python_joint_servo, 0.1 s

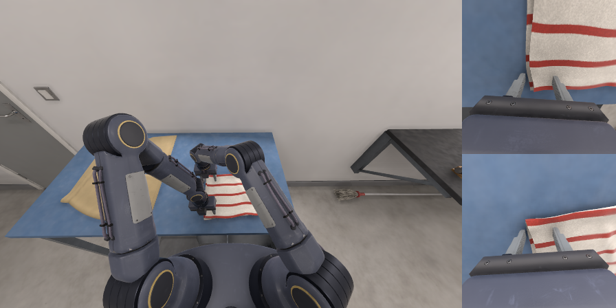R joints -35 81 -4 56 -20 60 47, 521 117 217, 0 -10 -100, 0 -100 10, 56. L joints -8 47 1 128 -63 17 71, 336 111 217, 0 -10 -99, 0 -99 10, 56. Torso joints 592. Base. Camera 52 1 960, 66 -1 -75, -1 -100 0
right.servo_j([-0.608, 1.406, -0.064, 0.983, -0.356, 1.039, 0.815])
right.gripper.move(0.056)
left.servo_j([-0.145, 0.818, 0.018, 2.225, -1.102, 0.293, 1.244])
left.gripper.move(0.056)
torso.move(0.592)
base.move(0.000, 0.000, 0.000)

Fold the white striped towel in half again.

right.servo_j([-0.605, 1.417, -0.065, 0.979, -0.357, 1.031, 0.816])
left.servo_j([-0.153, 0.835, -0.006, 2.220, -1.120, 0.271, 1.256])
